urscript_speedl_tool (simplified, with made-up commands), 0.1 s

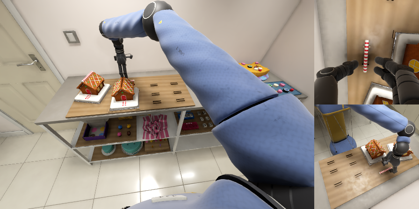R -266 516 853, 0 100 0, 13 0 -99, 42, tips 0 -33 176, 15 31 178, -15 31 178. Base. Camera 614, 0 72 70, 100 0 0

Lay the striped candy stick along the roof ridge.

speedl(in_tool([0.014, -0.018, 0.082, 0.07, 0.09, -0.01]), a=5)
rq_move(194)
set_thumb([0.000, 0.046, 0.000])
set_index([0.000, -0.037, -0.005])
set_middle([0.000, -0.041, 0.001])
set_base([0.000, 0.000, 0.00])
